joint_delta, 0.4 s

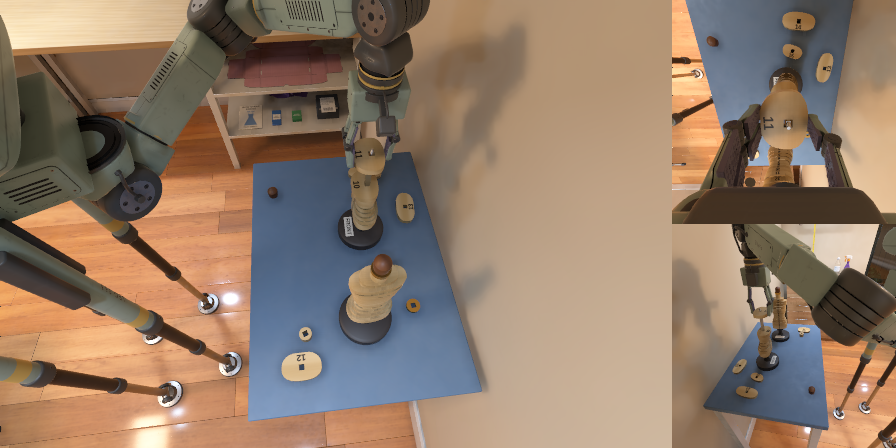R joints -28 116 70 91 62 108 42, 653 -194 1073, 0 0 -100, 91 -41 0, 57. Torso joints 603. Base. Camera 395 -524 1518, 25 44 -86, 87 -49 1

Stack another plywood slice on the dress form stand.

R486465524556526460483494
